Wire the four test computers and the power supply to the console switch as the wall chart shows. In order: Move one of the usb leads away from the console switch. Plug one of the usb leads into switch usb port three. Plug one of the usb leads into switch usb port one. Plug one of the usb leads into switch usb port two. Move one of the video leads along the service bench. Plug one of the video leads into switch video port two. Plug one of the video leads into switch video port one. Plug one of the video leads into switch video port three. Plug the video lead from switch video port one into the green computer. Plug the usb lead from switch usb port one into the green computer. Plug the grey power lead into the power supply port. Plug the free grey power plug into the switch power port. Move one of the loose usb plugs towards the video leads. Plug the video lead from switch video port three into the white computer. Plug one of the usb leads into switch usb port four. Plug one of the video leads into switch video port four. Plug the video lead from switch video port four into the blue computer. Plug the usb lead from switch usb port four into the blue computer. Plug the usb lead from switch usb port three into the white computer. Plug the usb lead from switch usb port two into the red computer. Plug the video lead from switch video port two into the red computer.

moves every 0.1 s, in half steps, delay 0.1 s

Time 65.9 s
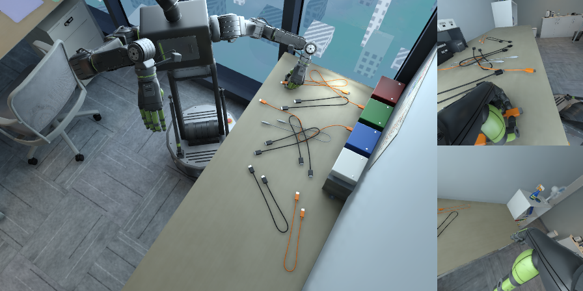C564 R434755402499600500509500400096t515488623i521606624m504606625r487607622l472604602e365741447 L558886519450587506511500599007t517473607i519445608m506456574r490460566l479461560e521837573

Lt500496498i501507496m500500497r500500497
Li501507496m500500497r500500497l501500497
Lm500500497r500500497l500500498
Lm500500497r500500497l500500498
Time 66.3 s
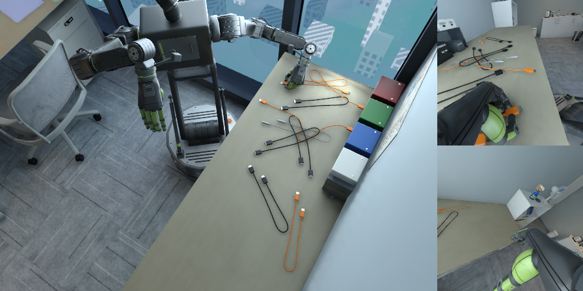C564 R434755402499600500509500400096t515488623i521606624m504606625r487607622l472604602e365741447 L558886519450587506511500599005t518470607i518443608m507456570r490460562l479460556e521837573

Lm500500497r500499497l500500498
L499490498t500493496i503512493m500500497l500499498
L499472498t501486493i504517489m500500497r500499498
L506454494500490496500t500485492i504519487r500499498l500499498
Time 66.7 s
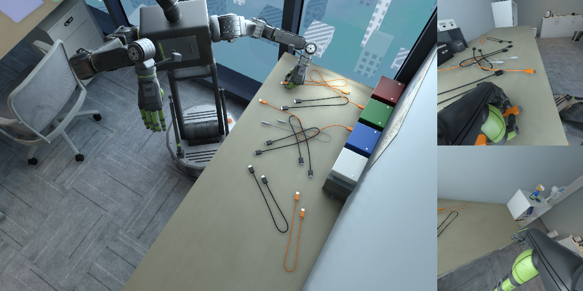C564 R434755402499600500509500400096t515488623i521606624m504606625r487607622l472604602e365741447 L558885518450587506511500599005t518470607i518443609m507456566r490459559l479460553e521837573

L517444485500472488500t500483490i505522485m500499498
L529448478502458480500r500499499l500499499
L536456474504448475500r500499499l500499499
L538464470505444474500
